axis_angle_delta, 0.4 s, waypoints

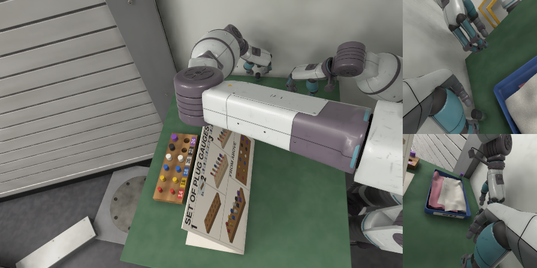R 442 -101 88, 0 -1 -100, 100 9 0, 36, tips 21 29 154, 30 86 154, 6 86 155. L 660 -109 65, 21 -22 -95, 72 70 -1, 18, tips 21 -31 153, 23 -85 155, 9 -55 93. Base. Camera 122 564 945, 47 -27 -84, -68 -72 -14

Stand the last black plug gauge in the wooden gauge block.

right position: 0.0 0.0 0.0; thumb: 0.0 0.0 -0.1; index: 0.0 0.0 0.0; middle: 0.0 0.0 0.0
left position: 0.2 -0.3 -0.9; gripper: 1.8; thumb: 0.0 0.0 0.0; index: 0.0 0.0 0.0; middle: 0.0 0.0 0.0
base: 0.0 0.0 0.0
